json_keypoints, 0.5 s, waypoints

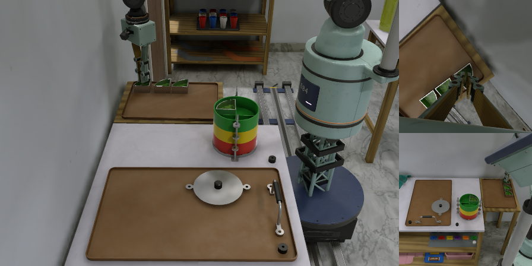R 731 -323 66, 0 0 -100, 34 -94 0, 6. Base. Camera 1088 1148 867, -31 -75 -59, -92 38 0
{"arm": {"points": [731.5, -323.3, 185.8, 727.0, -310.8, 65.9, 735.8, -334.9, 65.8]}, "base": [0.0, 0.0, 0.000]}

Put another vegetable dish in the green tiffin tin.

{"arm": {"points": [731.1, -323.1, 170.8, 723.9, -302.7, 50.9, 738.5, -342.8, 50.8]}}
